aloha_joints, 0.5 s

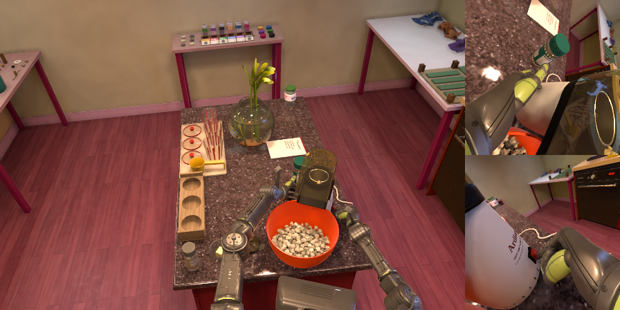R joints 63 16 -62 52 28 -29 103, 768 -77 966, 47 70 -54, 83 -56 -1, 0, tips 21 44 80, 17 49 125, 6 44 75, -10 40 66, -23 39 60. L joints 85 13 -85 31 108 -37 77, 779 71 1052, 28 -90 -33, -72 -42 55, 0, tips 65 -96 79, 23 -80 105, 5 -88 109, -13 -78 105, -32 -69 92. Torso joints 451. Base. Camera -341 28 2267, 71 23 -66, 25 -97 -7
[1.475, 0.233, -1.487, 0.540, 1.891, -0.653, 1.342, 0.00, 0.065, -0.096, 0.079, 0.023, -0.080, 0.105, 0.005, -0.088, 0.109, -0.013, -0.078, 0.105, -0.032, -0.069, 0.092, 1.103, 0.286, -1.079, 0.914, 0.484, -0.504, 1.797, 0.00, 0.021, 0.044, 0.080, 0.017, 0.049, 0.125, 0.006, 0.044, 0.075, -0.010, 0.040, 0.066, -0.023, 0.039, 0.060, 0.451, 0.000, 0.000, 0.000]

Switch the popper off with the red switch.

[1.471, 0.227, -1.489, 0.563, 1.890, -0.650, 1.358, 0.00, 0.064, -0.097, 0.079, 0.023, -0.080, 0.105, 0.005, -0.081, 0.113, -0.013, -0.078, 0.105, -0.032, -0.069, 0.092, 1.085, 0.257, -1.080, 0.882, 0.473, -0.472, 1.794, 0.00, 0.021, 0.044, 0.080, 0.017, 0.049, 0.124, 0.006, 0.043, 0.075, -0.010, 0.040, 0.066, -0.022, 0.039, 0.061, 0.451, 0.000, 0.000, 0.000]
